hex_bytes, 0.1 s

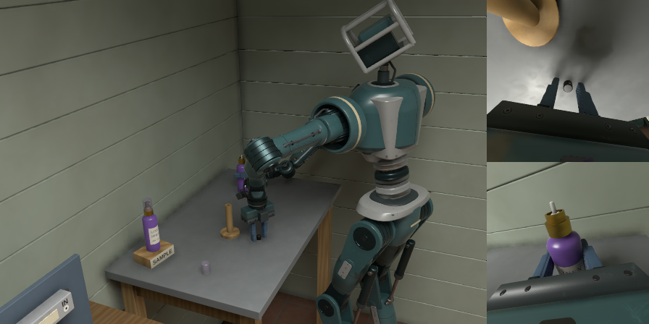R -57 813 1882, -97 12 23, 23 0 97, 47. L 15 886 1481, 1 100 1, 86 -1 50, 34. Base. Camera 900, -2 38 93, 100 5 0

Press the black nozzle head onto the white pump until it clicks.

800800800800800800A2E8008008008007FF7F2B0E800800800
